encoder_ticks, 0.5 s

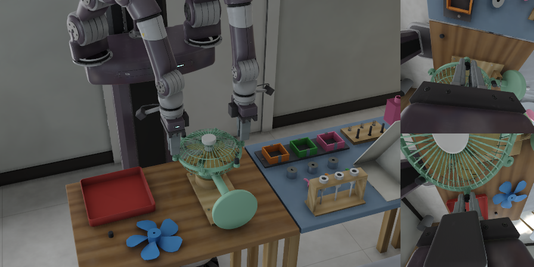R joints -27 35 26 96 0 23 -64, 404 -17 903, -1 0 -100, 100 0 -1, 14. L joints 3 31 27 106 1 16 -93, 404 204 903, -1 -1 -100, 100 1 -1, 14. Torso joints 764. Base. Camera 1607 -294 1792, -79 24 -56, 30 95 -3
1746,2443,2347,3143,2047,2309,1325,14,2077,2397,2361,3251,2059,2234,987,14,764,0,0,2048

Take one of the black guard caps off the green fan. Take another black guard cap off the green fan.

1767,2406,2438,3249,2059,2147,1292,0,2128,2531,2314,3091,2048,2312,804,0,764,0,0,2048
